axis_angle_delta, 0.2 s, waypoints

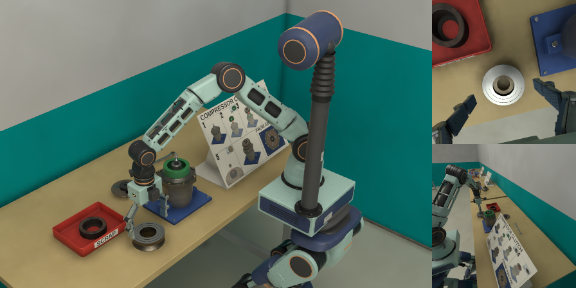R 314 471 65, 0 -1 -100, 0 -100 1, 132. Base. Camera -790 1428 1259, 55 -65 -52, -76 -65 1

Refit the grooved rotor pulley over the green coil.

position: 0.1 0.0 -0.7; rotation: 0.85 0.53 0.03 0.7
base: 0.0 0.0 0.0
